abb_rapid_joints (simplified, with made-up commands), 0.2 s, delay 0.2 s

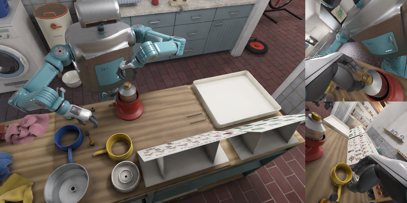R joints 73 57 -34 106 89 -83 -7, 520 -256 1043, 5 7 -100, 66 75 9, 35, tips 15 22 125, 24 72 125, 6 72 126. L joints 110 22 -71 93 131 -89 -51, 386 17 1103, -1 -1 -100, 66 75 -1, 35, tips 15 -21 124, 24 -72 125, 7 -72 125. Torso joints 239. Base. Camera 1018 -246 1767, -51 35 -79, 52 85 4
T_ROB_R: MoveAbsJ [73.1,56.8,-34.2,106.0,89.5,-82.8,-7.3], v10, fine, tool0;
T_ROB_R: g_MoveTo 35.2;
T_ROB_R: Set_thumb [15.0,21.7,124.6];
T_ROB_R: Set_index [24.0,72.1,125.5];
T_ROB_R: Set_middle [6.2,71.7,125.7];
T_ROB_L: MoveAbsJ [109.9,21.9,-71.5,92.9,131.2,-88.6,-51.4], v10, fine, tool0;
T_ROB_L: g_MoveTo 35.4;
T_ROB_L: Set_thumb [15.4,-21.5,124.3];
T_ROB_L: Set_index [23.7,-71.6,124.9];
T_ROB_L: Set_middle [6.6,-72.2,124.9];
Set_torso [238.5];
Set_base [0.0,0.0,0.0];

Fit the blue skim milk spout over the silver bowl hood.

T_ROB_R: MoveAbsJ [66.7,62.1,-38.4,103.9,80.9,-81.9,-3.1], v300, fine, tool0;
T_ROB_R: g_MoveTo 28.7;
T_ROB_R: Set_thumb [16.0,27.5,123.7];
T_ROB_R: Set_index [23.7,69.3,125.2];
T_ROB_R: Set_middle [6.2,68.0,125.6];
T_ROB_L: MoveAbsJ [116.3,30.0,-69.5,91.9,133.1,-86.9,-39.1], v200, fine, tool0;
T_ROB_L: g_MoveTo 36.3;
T_ROB_L: Set_index [23.7,-72.9,124.9];
T_ROB_L: Set_middle [6.6,-72.3,124.9];
Set_torso [237.5];
Set_base [-0.1,0.0,0.0];
